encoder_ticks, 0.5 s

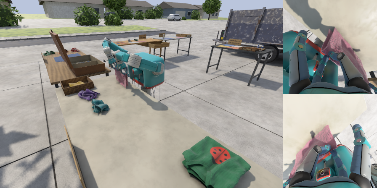R joints 123 75 -95 128 -45 85 71, 286 -214 155, -30 0 -95, -95 1 30, 2, tips 0 -5 123, 75 0 122, 0 10 123, -75 0 122. L joints 115 37 -75 107 -49 86 93, 287 21 157, -30 0 -95, 95 -1 -30, 1, tips 0 3 124, 75 0 122, 0 -11 124, -75 0 122. Torso joints 299. Base. Camera 892 1174 640, -50 -72 -49, -82 58 -1
3451,2900,972,3505,1538,3013,2853,2,0,-5,123,75,0,122,0,10,123,-75,0,122,3357,2468,1192,3268,1489,3024,3106,1,0,3,124,75,0,122,0,-11,124,-75,0,122,299,0,0,2048

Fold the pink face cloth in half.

3450,2883,975,3504,1545,3004,2864,0,0,11,113,75,0,122,0,-13,108,-75,0,122,3352,2482,1193,3287,1492,3020,3109,0,0,-15,111,76,0,121,0,15,106,-75,0,122,299,0,0,2048
